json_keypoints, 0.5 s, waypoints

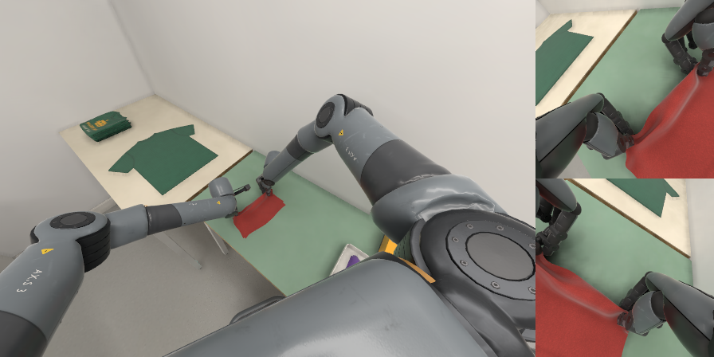R 583 -203 19, -38 -10 -92, 87 30 -39, 0, tips 15 38 123, 24 52 125, 6 51 124, -14 43 56. L 536 -31 25, -37 -10 -92, -92 -12 38, 0, tips 18 -37 123, 24 -50 125, 6 -42 122, -14 -43 56. Base. Camera 122 -26 739, 59 -23 -78, -36 -93 0
{"right": {"points": [628.0, -191.4, 129.5, 574.1, -206.4, 22.9, 591.6, -200.5, 15.1], "thumb": [14.9, 38.3, 123.3], "index": [23.9, 51.9, 125.3], "middle": [5.6, 51.3, 124.1], "ring": [-13.5, 42.6, 56.2]}, "left": {"points": [580.6, -19.6, 136.2, 526.7, -32.7, 29.3, 545.0, -30.3, 21.6], "thumb": [18.4, -37.0, 123.0], "index": [23.7, -50.3, 124.9], "middle": [5.6, -42.4, 121.9], "ring": [-13.5, -42.6, 56.4]}, "base": [0.0, 0.0, 0.000]}

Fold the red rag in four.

{"right": {"points": [630.8, -192.2, 127.8, 575.6, -207.7, 21.9, 593.0, -201.8, 13.9], "thumb": [21.0, 68.7, 109.0], "index": [22.9, 34.0, 117.4], "middle": [5.6, 38.2, 116.4], "ring": [-13.4, 42.6, 56.1]}, "left": {"points": [583.5, -19.8, 135.5, 528.6, -33.5, 29.2, 546.9, -31.2, 21.4], "thumb": [20.9, -64.2, 110.2], "index": [22.6, -32.6, 116.9], "middle": [5.6, -34.9, 116.2], "ring": [-13.4, -42.5, 56.5]}}
